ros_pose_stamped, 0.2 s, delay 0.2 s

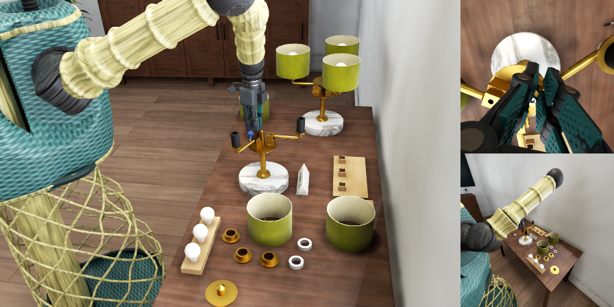R 623 -218 222, -1 0 -100, 89 47 0, 9. Base. Camera 0 -1370 937, 35 77 -53, 89 -46 -7
pose: {position: {x: 0.6234, y: -0.2183, z: 0.2222}, orientation: {x: -0.517, y: -0.856, z: 0.000, w: 0.004}}
gripper: {position: 0.0093}
base: {forward: 0.0000, left: 0.0000, turn_left: 0.000}

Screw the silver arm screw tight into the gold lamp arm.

pose: {position: {x: 0.6402, y: -0.2186, z: 0.2218}, orientation: {x: -0.834, y: -0.552, z: 0.000, w: 0.000}}
gripper: {position: 0.0000}
base: {forward: 0.0001, left: 0.0000, turn_left: 0.000}
